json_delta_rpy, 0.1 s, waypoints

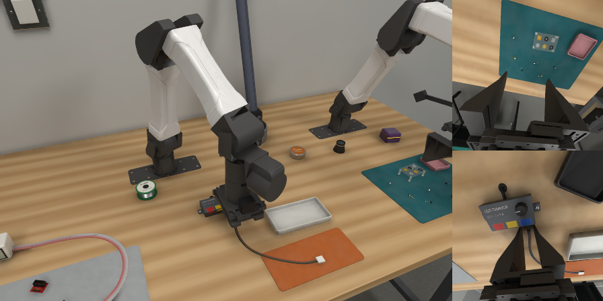R 292 -194 12, 1 -1 -100, -1 100 -1, 22. L 397 295 121, -2 -3 -100, -2 100 -3, 75. Camera 768 -392 552, -76 30 -58, 37 93 0

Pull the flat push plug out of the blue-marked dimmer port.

{"right": {"position": {"x": 0.7, "y": 1.9, "z": 0.0}, "rotation": {"roll": 0.0, "pitch": 0.0, "yaw": 0.1}, "grip": 0.00}}
